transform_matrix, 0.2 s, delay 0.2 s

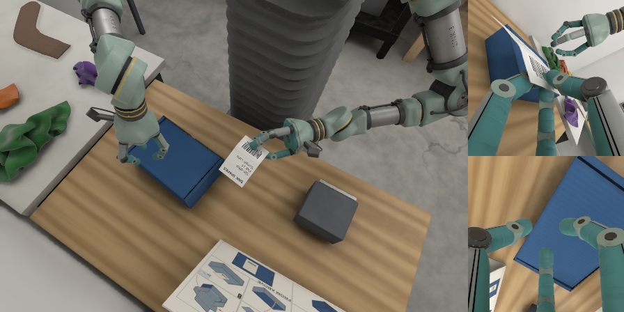R 621 -50 155, 20 -1 -98, -98 3 -20, 35, tips 0 -26 147, 22 13 147, -22 13 146. L 439 154 140, 80 -60 2, -3 0 100, 0, tips 0 8 146, 4 -4 146, -7 -3 146. Base. Camera 711 298 731, -33 -26 -90, -60 80 -1
right matrix: -0.030 -0.979 0.200 0.621 -1.000 0.029 -0.006 -0.050 0.000 -0.201 -0.980 0.155; gripper: 0.035; thumb: 0.000 -0.026 0.147; index: 0.022 0.013 0.147; middle: -0.022 0.013 0.146
left matrix: 0.596 -0.025 0.802 0.439 0.803 0.005 -0.596 0.154 0.011 1.000 0.023 0.140; gripper: 0.000; thumb: 0.000 0.008 0.146; index: 0.004 -0.004 0.146; middle: -0.007 -0.003 0.146
base: 0.000 0.000 0.000

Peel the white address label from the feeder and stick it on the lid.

right matrix: -0.030 -0.979 0.201 0.621 -1.000 0.029 -0.006 -0.050 0.000 -0.201 -0.980 0.155; gripper: 0.036; thumb: 0.000 -0.025 0.147; index: 0.023 0.013 0.147; middle: -0.022 0.013 0.147
left matrix: 0.597 -0.024 0.802 0.489 0.802 0.002 -0.597 0.055 0.013 1.000 0.020 0.130; gripper: 0.002; thumb: 0.000 -0.005 0.139; index: -0.011 0.006 0.135; middle: 0.009 0.005 0.135
